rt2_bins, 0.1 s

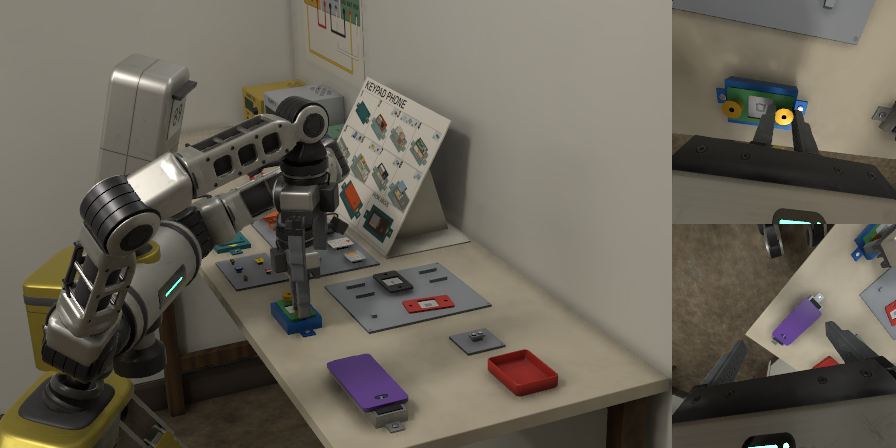R 386 -117 235, 0 0 -100, 0 100 0, 110. L 296 118 36, 0 0 -100, 52 -86 0, 23. Base. Camera 812 -1578 873, -24 90 -36, 97 24 -5

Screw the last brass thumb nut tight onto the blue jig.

0 128 128 128 128 128 128 0 128 128 128 128 128 86 254 128 128 128
